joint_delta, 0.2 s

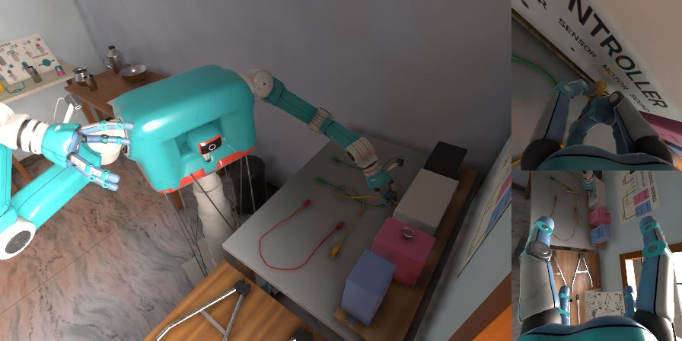R joints 51 69 18 120 -62 91 -92, 338 -261 501, 38 76 -53, 92 -37 12, 126, tips 0 -73 123, 72 0 123, 0 72 123, -72 0 123. L joints 19 46 -14 98 -155 68 39, 555 445 58, 65 16 -74, 72 20 67, 0, tips 0 -15 99, 11 0 120, 0 15 77, -11 0 120. Torso joints 456. Base. Camera 884 -272 834, -65 38 -65, 57 81 -10

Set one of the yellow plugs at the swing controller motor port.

R502499497499499499499500 L508498499486502494495500t500491487i484500490m500502501r516500490 B500500500
